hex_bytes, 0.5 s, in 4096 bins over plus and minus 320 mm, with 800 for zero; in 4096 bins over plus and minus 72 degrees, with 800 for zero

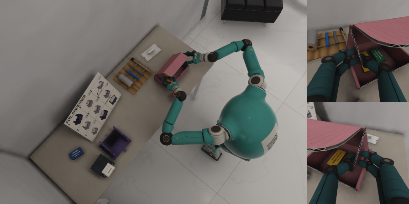R 188 1833 982, -84 49 22, 26 0 97, 1, tips 0 -8 144, 12 14 148, -12 7 145. L 60 1834 822, -40 49 78, 89 0 46, 2, tips 0 8 145, 12 -14 148, -12 -6 146. Base. Camera 1981, -2 94 33, 100 2 0

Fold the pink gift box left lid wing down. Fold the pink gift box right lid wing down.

73581F7F7802854801FF18007BB82780086D82E80081E80B7317E47ED7F9854805FFF80080080080081C7EE800800800800800800
